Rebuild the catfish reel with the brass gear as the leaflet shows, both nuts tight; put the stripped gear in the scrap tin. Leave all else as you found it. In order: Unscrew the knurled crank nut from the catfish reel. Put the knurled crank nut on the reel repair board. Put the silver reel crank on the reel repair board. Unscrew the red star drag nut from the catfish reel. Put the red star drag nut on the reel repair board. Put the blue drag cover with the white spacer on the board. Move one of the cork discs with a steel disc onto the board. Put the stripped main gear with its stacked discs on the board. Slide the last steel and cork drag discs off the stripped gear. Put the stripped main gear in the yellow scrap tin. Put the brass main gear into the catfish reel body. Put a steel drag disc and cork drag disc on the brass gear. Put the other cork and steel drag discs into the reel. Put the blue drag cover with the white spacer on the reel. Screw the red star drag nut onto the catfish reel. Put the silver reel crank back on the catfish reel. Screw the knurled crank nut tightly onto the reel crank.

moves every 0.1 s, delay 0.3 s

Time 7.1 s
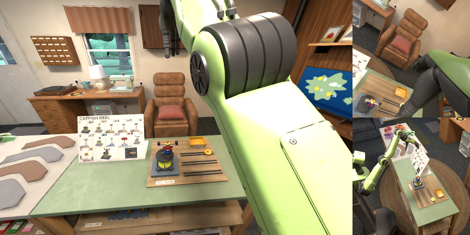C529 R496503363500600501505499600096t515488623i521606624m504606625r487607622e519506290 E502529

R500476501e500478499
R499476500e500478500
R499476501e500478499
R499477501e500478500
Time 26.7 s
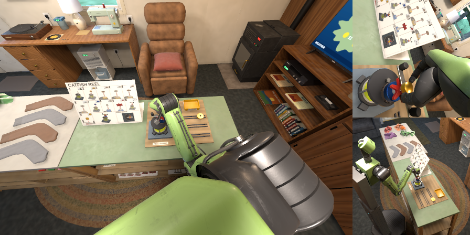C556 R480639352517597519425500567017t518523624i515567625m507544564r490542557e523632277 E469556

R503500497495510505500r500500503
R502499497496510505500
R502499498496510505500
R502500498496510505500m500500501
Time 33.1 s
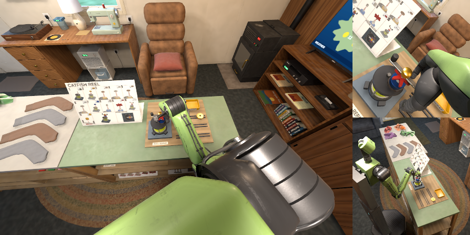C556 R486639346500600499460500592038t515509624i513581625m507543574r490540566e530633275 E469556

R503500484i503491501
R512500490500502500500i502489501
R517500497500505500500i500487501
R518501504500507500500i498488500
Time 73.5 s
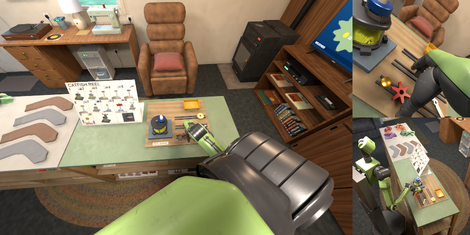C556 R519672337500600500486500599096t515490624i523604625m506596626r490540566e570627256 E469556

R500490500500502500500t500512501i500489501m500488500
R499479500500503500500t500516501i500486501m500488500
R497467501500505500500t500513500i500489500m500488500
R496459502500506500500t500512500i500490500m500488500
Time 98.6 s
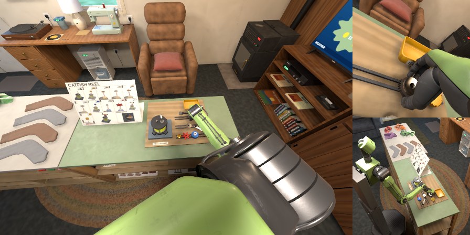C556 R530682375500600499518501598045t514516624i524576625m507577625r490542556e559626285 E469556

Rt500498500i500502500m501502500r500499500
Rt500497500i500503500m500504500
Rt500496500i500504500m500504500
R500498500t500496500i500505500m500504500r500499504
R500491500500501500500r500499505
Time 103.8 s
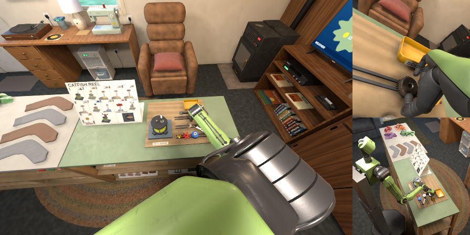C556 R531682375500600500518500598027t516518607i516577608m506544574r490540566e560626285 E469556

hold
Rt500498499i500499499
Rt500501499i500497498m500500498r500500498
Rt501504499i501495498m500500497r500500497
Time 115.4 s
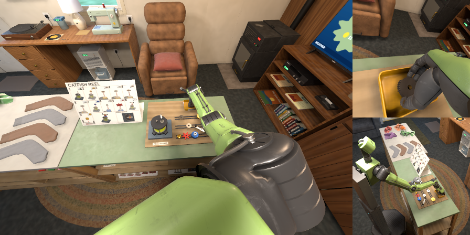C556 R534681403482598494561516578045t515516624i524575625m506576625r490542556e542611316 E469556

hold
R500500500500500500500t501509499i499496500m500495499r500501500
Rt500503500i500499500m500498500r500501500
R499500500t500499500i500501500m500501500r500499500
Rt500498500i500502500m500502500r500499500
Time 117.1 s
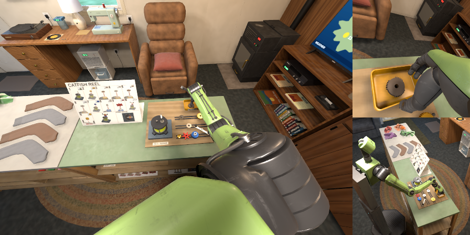C556 R538670396489599497561510578059t515510624i524584626m506583625r490540564e549615309 E469556

R513508472501493495500
R509511481501492497500
R504508490500494498500
hold
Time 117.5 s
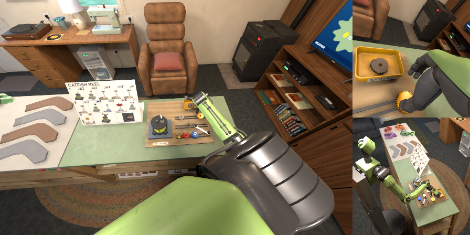C556 R546670380498600499556502583058t515510624i524584626m506583625r490540565e564620294 E469556

R499500500500500500500
hold
R499502500
R500510500500497500500
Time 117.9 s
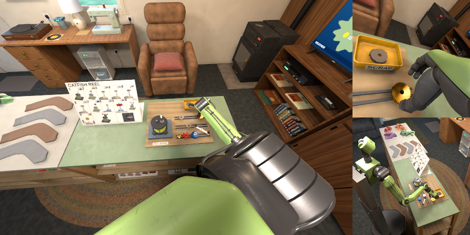C556 R548672377500600500551500586058t515510624i524584626m506583625r490540565e569621289 E469556

R500519500500494500500
R500522499500493500500
R499519499500494500500t500504500i500496500m500496500
R500512499500496500500t500505500i500495500m500495500
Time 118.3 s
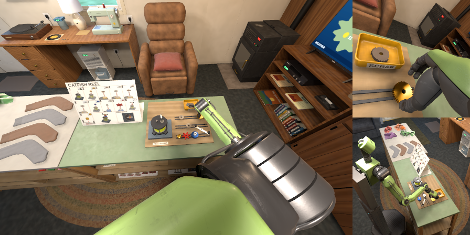C556 R548676377500600500548500588058t515510624i524584626m506583625r490540565e569621288 E469556

Ri500495500m500495500
R500501500t500504500i500495500m500495500
Rt499504500i500495500m500495500
Rt499499500i500494500m500499500
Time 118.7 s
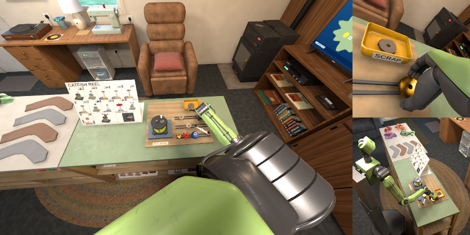C556 R547682376500600500541500591051t516513624i524580626m506579625r490540565e568622287 E469556

Rt500502500i500499500m500499500
Rt501508499i499498499m500497499r500500499
Rt501513498i499497499m500495498r500500497
Rt501513498i499495499
Ri500493499m500493498r500500497
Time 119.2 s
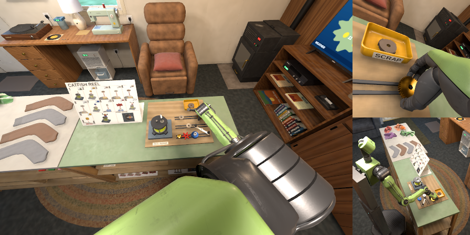C556 R547683377500600500541500591048t515513625i524575626m506577626r490540565e568622287 E469556

Rm500493499r500500497
hold
Rt501512499r500500497
R500498500
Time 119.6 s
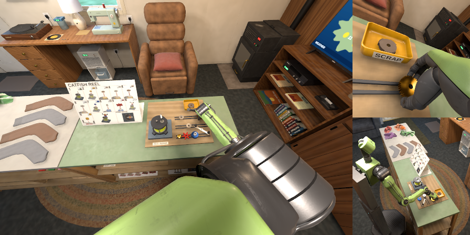C556 R547683377500600500541500591045t515516624i524576625m506576625r490540562e568622287 E469556

R500495500500501500500r500501497
R500487500500504500500
R499478500500507500500
R498467500500510500500i499494499r500501499
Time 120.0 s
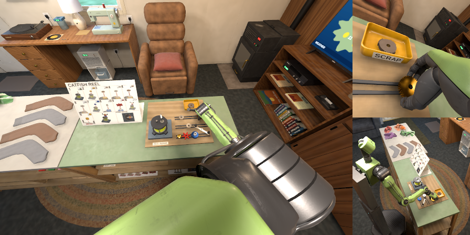C556 R547682376500600500541500591045t515515624i524575625m507576625r490540559e568622287 E469556

R496458499500512500500
R492452497500511500500
R488449495500509500500r500501499
R481451493500503500500
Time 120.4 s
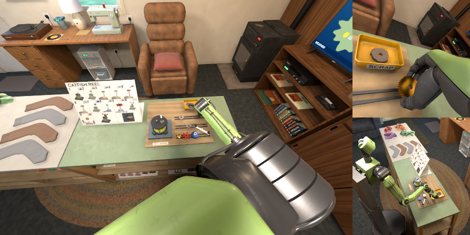C556 R547671376500600500552500585045t515515625i524575625m507576625r490542557e569621288 E469556

R474455490499496500500
R469463488499489500500
R466472487500484500500
R466480486500482500500
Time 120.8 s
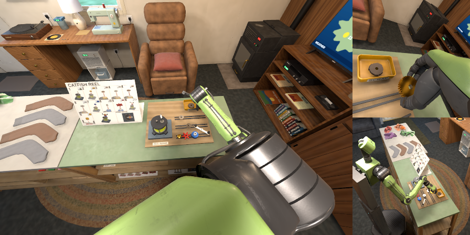C556 R541650374500600500559500580045t515515625i524575625m507576625r490543556e568619293 E469556

R467486487499482500500
R467491487499482500500
R466493487500481500500
R466494487500482500500
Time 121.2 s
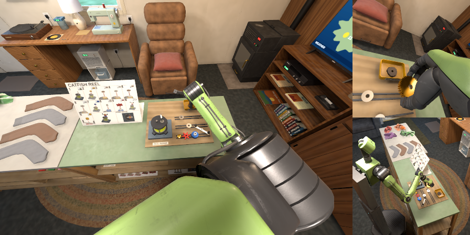C556 R527639369500600500539500592045t515515625i524575625m507576625r490543556e562621294 E469556

R467496487500482501500
R467498487500482501500
R466499487500482500500
R465499486500482500500
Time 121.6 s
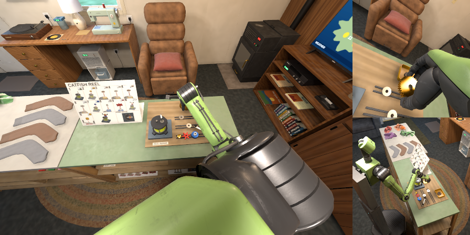C556 R512636363500600500512500599045t515515625i524575625m507576625r490543556e553625292 E469556

R465500486500482500500
R464501486500482501500
R464501486500483501500
R467501486500484500500
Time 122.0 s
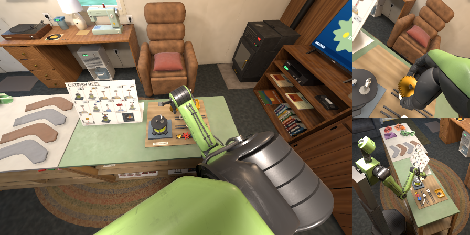C556 R498635358500600500484500599045t515515625i524575625m507576625r490543556e541629287 E469556

R473501488500487500500
R484501493500493500500
hold
R499500499
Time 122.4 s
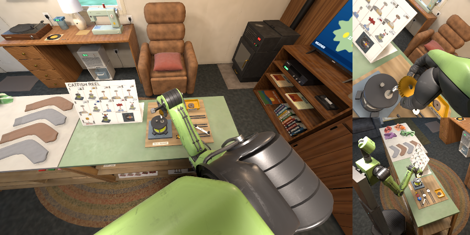C556 R483636352500600500460500591045t515515625i524575625m507576625r490543556e528631282 E469556

R500500499500500500500
R499500499500500500500
R499501499
R499504499
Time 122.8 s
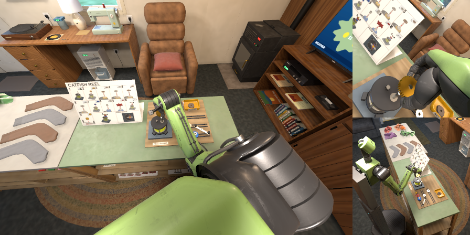C556 R481636351500600500456500590045t515515625i524575625m507576625r490543556e525631281 E469556

R500507499
R500509499500500500500
R500509499
R499509500
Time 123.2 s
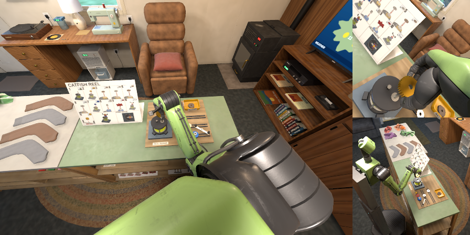C556 R480638351500600500456500590045t515515625i524575625m507576625r490543556e525631280 E469556

R499510500
R500510500
R500513499t502513498
R500517499
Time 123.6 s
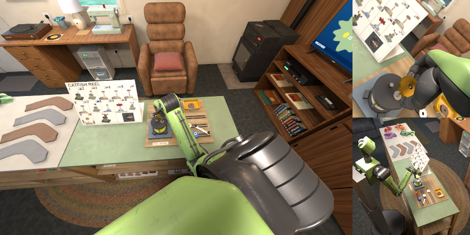C556 R480642351500600500456500590045t515515625i524575625m507576625r490543556e526632278 E469556

R500520499
R500520499500499500500
R499518499
R500515499
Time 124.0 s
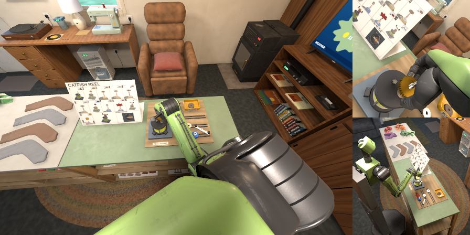C556 R480649351500600500456500590045t515516624i524576625m507576625r490543556e527633275 E469556

R500508499
hold
R500500499
hold
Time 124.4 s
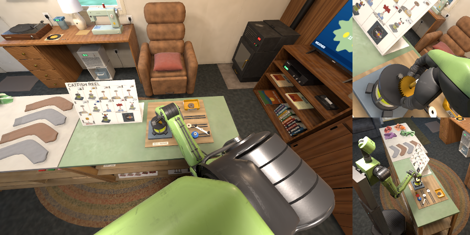C556 R480656351500600500455500589045t516516624i524576625m506576626r490543556e529633272 E469556

Rt502509499i499495500m500495499
R500501499t501503500i500498500m500498500
Rt500499500i500501500m500501500
Rt500498500i500502500m500502500
Rt500497500i500503500m500503500
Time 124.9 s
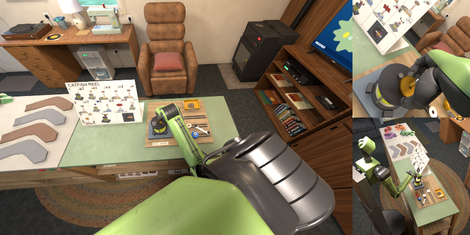C556 R480657351500600500455500589046t516516624i524576626m506577626r490543556e529634272 E469556

R499500500t500495500i500504500m500504500
R500499500i500505500m500506500r500498504
R500493501r500497506
R500485501m500502500r500498508
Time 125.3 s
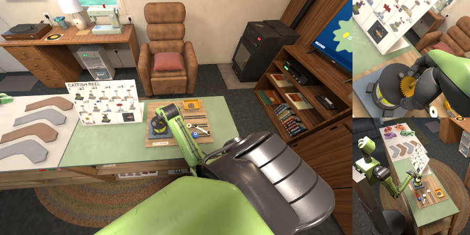C556 R480657351500600500455500589051t516513624i524579626m506579626r490543556e529634272 E469556

R500477500500500500500t499500500
R500471500r500500504
R500468500
R500467501500501500500t500504500i500496500m500495500r500500502
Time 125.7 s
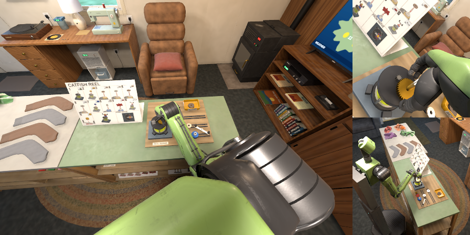C556 R480652351500600500455500589059t516510624i524583626m506584626r490540563e529633273 E469556

R503474502500502500500t500505500i500495500
R507482505500504500500t500505500m500494500
R516490512500510500500t500504500i500497500
R525495519500514500500t500504500i500497500m500497499r500500499
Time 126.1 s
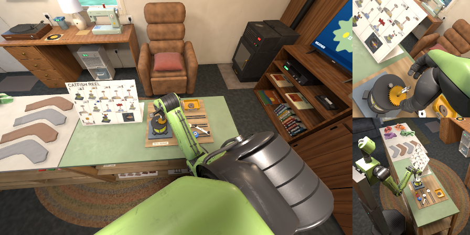C556 R481639351500600500456500590055t515511624i524581626m506582626r490540566e526632279 E469556

R530499523500516500500t500502500i500499500m500499500r500501500
R532501524501517500500t500503499i500498499m500498499r500500499
R533506524501518500500t500499500i499500500m500501500r500500501
R534512524501517500500t500499500
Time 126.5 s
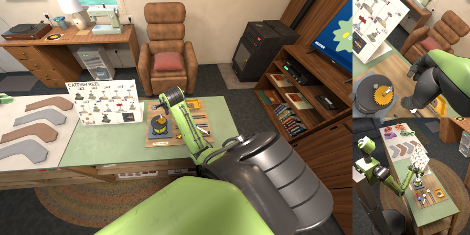C556 R489635357500600500471500596045t515517624i524577626m506577625r490540566e530630285 E469556

R532523523501514500500i500501500m500501500
R529533521501511500500
R523541516
R515545511
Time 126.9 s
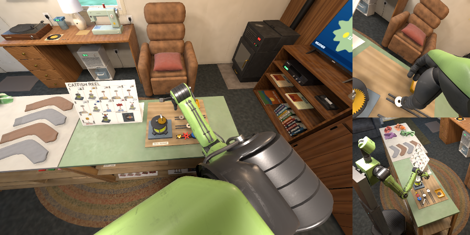C556 R503639367499600501496499600045t515517624i523577626m506577625r490540566e543627291 E469556

R510547506501497500500
R506545503501495500500
R503538501501495500500
R501529500501496500500
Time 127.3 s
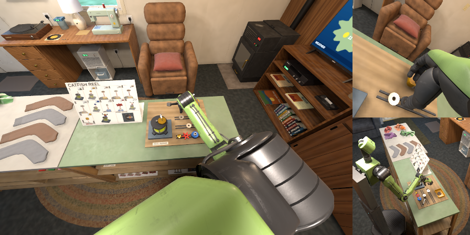C556 R511658374500600502504498600045t515517624i524577625m506577625r490540567e551627289 E469556

R500515499
hold
hold
R500500500
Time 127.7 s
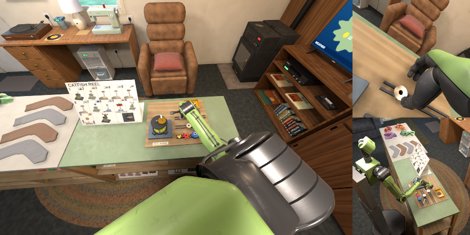C556 R513673374500600503497497600045t515517624i524577625m506577625r490540567e551629284 E469556

R500502500
R499510501500499500500
R499519501500498500500
R500522501500497500500
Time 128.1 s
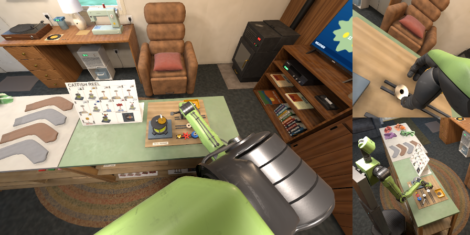C556 R513673374500600503497497600045t515517624i524577625m506577625r490540567e552629284 E469556

R500520501t500504500i500496500m500496500
R500512500500499500500t500505500m500495500
R500504500t500505500i500496500
Rt500504500i500496500m500495500
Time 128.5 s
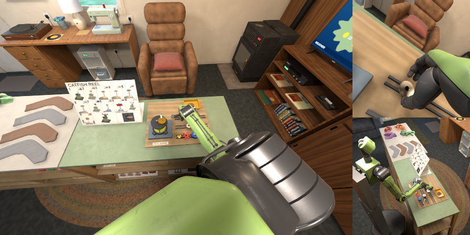C556 R513681375500600503494497600045t515517624i524577625m506577625r490540567e550629284 E469556

Rt500504500i500496500
Ri500499500m500498500r500500499
Rt500508499i500498500m500497499r500500497
Rt501511497i499496499m500495498
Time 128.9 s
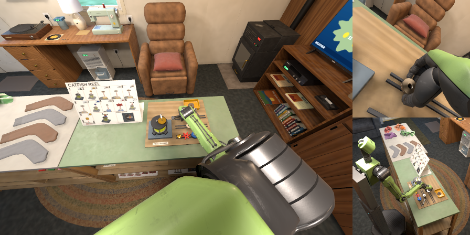C556 R513683375500600503493497600034t515522624i524571625m506571625r490540567e550629284 E469556

Rr500500497
Rt501511498i499494499m500493498r500500497
Rt500510498r500500497
Rr500500497
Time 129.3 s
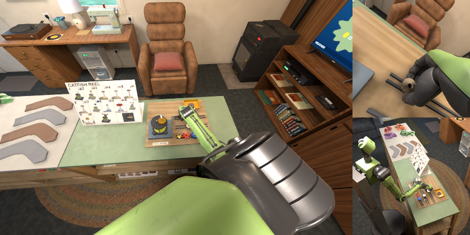C556 R513683375500600503493497600030t515525624i524570625m506570625r490540564e550629284 E469556

Rt500511498r500500497
hold
R500499500r500501497
R500496500
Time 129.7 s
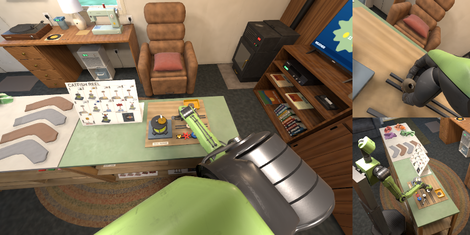C556 R513683375500600503493497600030t515524624i523569625m507570625r490540560e550629284 E469556

R499488500500501500500
R499479499500502500500i500496499r500501499
R499468499500503500500
R499460499500504500500
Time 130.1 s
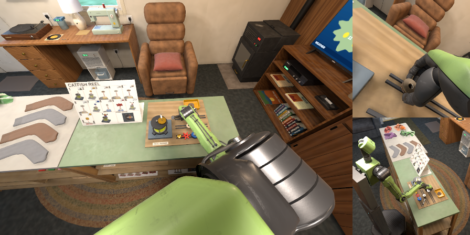C556 R513682375500600503494497600030t515524624i523569625m507570625r490541557e550629284 E469556

R497454498500504500500
R494450496500504500500
R490449493
R485452489499499500500
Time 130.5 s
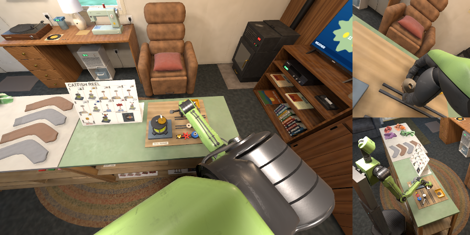C556 R512667374500600504499496600030t515524624i524569625m507570625r490542556e552628285 E469556

R477458484499493500500
R470466479500488500500
R467477475500485500500
R465487474499483500500
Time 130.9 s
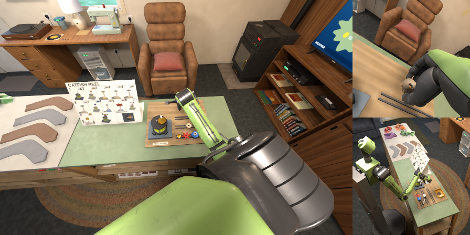C556 R507645370500600504500496600030t515524624i524569625m507570625r490542556e549627289 E469556

R465495474499482500500
R466500475500483500500
R470502478500485500500
R476502482500488500500
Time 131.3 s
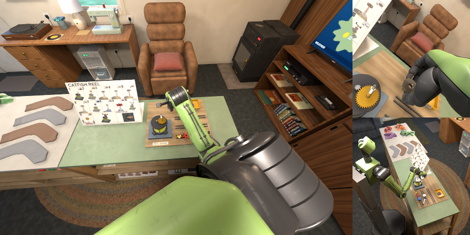C556 R493636360499600503476497597030t515524624i524569625m507570625r490542556e538629287 E469556

R486502490500493500500
R495501496
hold
hold
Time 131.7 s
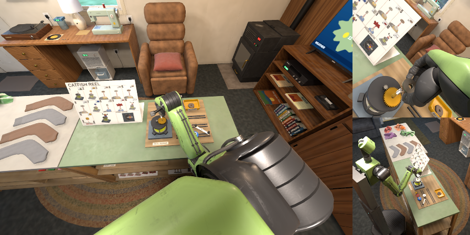C556 R481637352499600503457497590030t515524624i524569625m507570625r490542556e527631280 E469556

R499502499500500500500
R498505498
R499508499
R500509500500500500500
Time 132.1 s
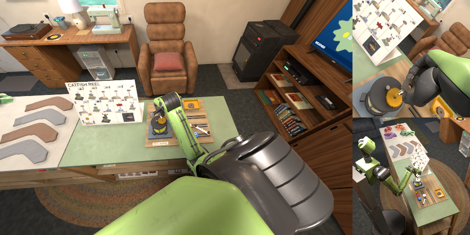C556 R481637351498600503456497590030t515524624i524569625m507570625r490542556e526632279 E469556

R500510500
R500510500
R500510500
R500511499
